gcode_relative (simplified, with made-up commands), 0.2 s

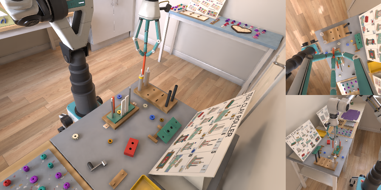R 471 54 290, 1 1 -100, 65 -76 0, 6, tips 0 -8 199, 9 5 199, -8 5 199. Base. Camera 835 -450 637, -41 60 -69, 76 64 10

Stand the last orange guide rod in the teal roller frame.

G91 G1 X-7.7 Y-44.1 Z5.3 A0.0 B0.0 C0.0 S0.0
